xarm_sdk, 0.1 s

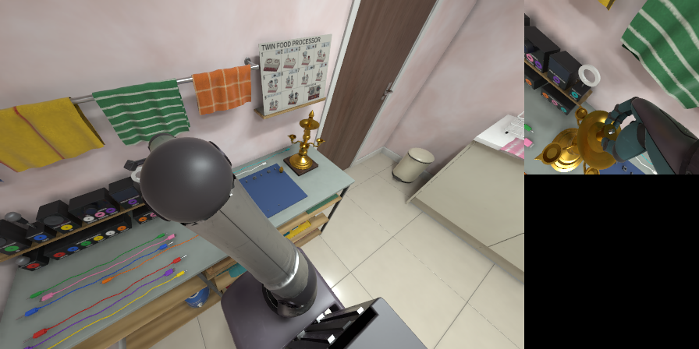R 596 172 1138, 0 0 -100, 100 9 0, 21, tips 16 29 124, 25 65 125, 5 65 125, -10 40 61, -21 40 55. Base. Camera 10 113 1655, 58 -35 -74, -52 -86 0
arm.set_servo_cartesian([595.6, 171.5, 1137.9, -179.7, 0.0, 95.2])
arm.set_gripper_position(186)
arm.move_thumb(15.9, 28.9, 123.8)
arm.move_index(24.5, 64.5, 125.0)
arm.move_middle(5.4, 65.4, 124.6)
arm.move_ring(-9.7, 40.2, 61.4)
arm.move_little(-20.7, 39.9, 55.1)
base.move(0.0, 0.0, 0.0)

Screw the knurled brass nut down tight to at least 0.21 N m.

arm.set_servo_cartesian([595.9, 171.4, 1137.6, -179.7, 0.1, 66.7])
arm.set_gripper_position(57)
arm.move_thumb(18.5, 56.8, 112.4)
arm.move_index(21.9, 50.5, 120.5)
arm.move_middle(5.2, 50.7, 118.8)
arm.move_ring(-9.7, 40.2, 59.8)
arm.move_little(-20.4, 39.9, 53.9)
base.move(-0.1, 0.0, 0.0)
